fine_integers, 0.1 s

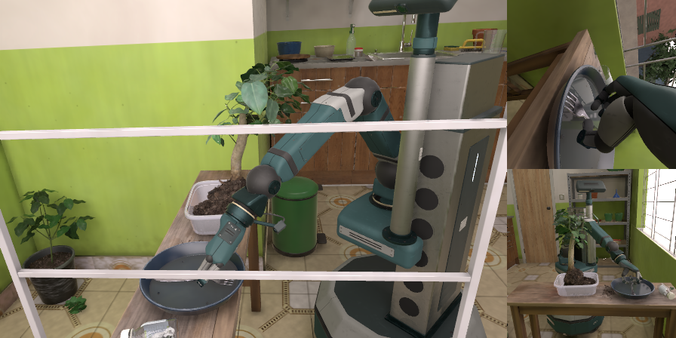R 101 697 20, 41 32 -85, -49 87 9, 11, tips 17 29 106, 18 65 107, 6 43 74. Camera -433 998 509, 71 -60 -38, -66 -75 -4
10104,69742,1964,-6395,25436,2961,1051,1746,2879,10602,1779,6530,10730,623,4330,7411

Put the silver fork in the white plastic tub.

10103,69759,1839,-6400,25443,2955,1068,1750,2855,10613,1775,6543,10736,620,4333,7501
